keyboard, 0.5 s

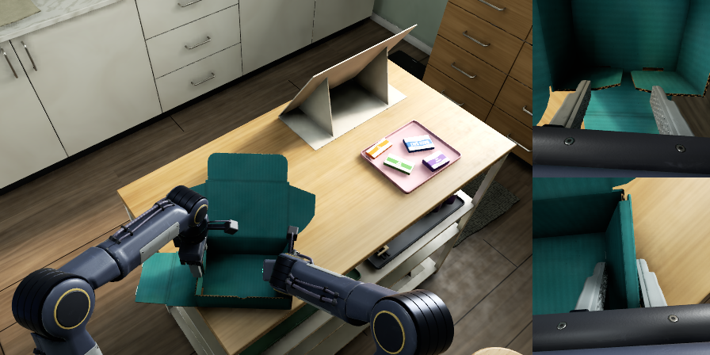R 47 1038 554, 2 86 51, 100 0 -4, 29. L -164 982 549, 1 100 1, -9 1 -100, 63. Base. Camera 1928, 0 77 63, 100 0 0

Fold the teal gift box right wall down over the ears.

R> d9 f1 s1 x21
